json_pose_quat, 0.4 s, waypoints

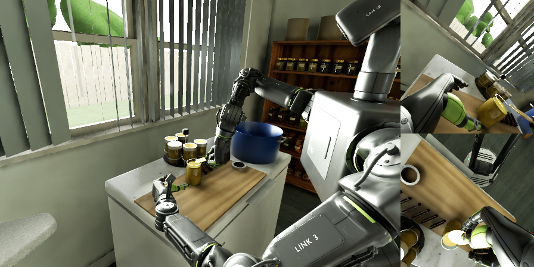R 417 -190 149, 71 -38 -60, -52 29 -80, 0, tips 15 41 124, 24 54 126, 6 54 125, -10 42 56, -22 42 51. L 534 -116 70, -26 -94 -21, -96 27 0, 88, tips 15 6 124, 20 -95 127, 4 -100 125, -12 -100 122, -27 -98 106. Base. Camera 309 562 527, 18 -92 -34, -98 -20 4
{"right": {"position": [0.417, -0.190, 0.149], "rotation": [0.233, -0.457, 0.768, -0.384], "gripper": 0.000, "thumb": [0.015, 0.041, 0.124], "index": [0.024, 0.054, 0.126], "middle": [0.006, 0.054, 0.125], "ring": [-0.010, 0.042, 0.056], "little": [-0.022, 0.042, 0.051]}, "left": {"position": [0.534, -0.116, 0.070], "rotation": [0.500, 0.469, -0.621, 0.381], "gripper": 0.088, "thumb": [0.015, 0.006, 0.124], "index": [0.020, -0.095, 0.127], "middle": [0.004, -0.100, 0.125], "ring": [-0.012, -0.100, 0.122], "little": [-0.027, -0.098, 0.106]}, "base": [0.000, 0.000, 0.000]}

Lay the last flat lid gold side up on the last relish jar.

{"right": {"position": [0.460, -0.214, 0.142], "rotation": [0.222, -0.458, 0.783, -0.357], "thumb": [0.016, 0.054, 0.120], "index": [0.022, 0.046, 0.123], "middle": [0.005, 0.049, 0.122], "ring": [-0.011, 0.042, 0.057]}, "left": {"position": [0.534, -0.117, 0.070], "gripper": 0.089, "thumb": [0.015, 0.006, 0.125], "index": [0.021, -0.099, 0.125], "ring": [-0.013, -0.100, 0.122], "little": [-0.028, -0.100, 0.105]}}
